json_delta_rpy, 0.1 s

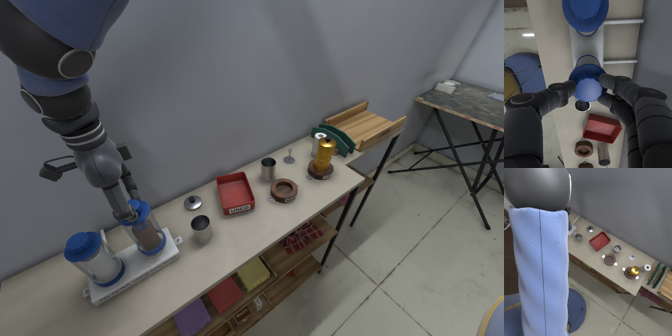R 754 191 221, 0 -1 -100, 97 -23 0, 31, tips 0 -28 176, 15 25 178, -15 26 178. Base. Camera 332 200 620, 55 -50 -68, -68 -73 -1

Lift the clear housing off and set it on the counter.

{"arm": {"position": {"x": 0.7, "y": -0.4, "z": 22.7}, "grip": 0.10, "thumb": {"thumb_x": 0.0, "thumb_y": 3.2, "thumb_z": -1.7}, "index": {"index_x": 0.0, "index_y": -2.3, "index_z": -1.3}, "middle": {"middle_x": 0.0, "middle_y": -2.8, "middle_z": -1.3}}}
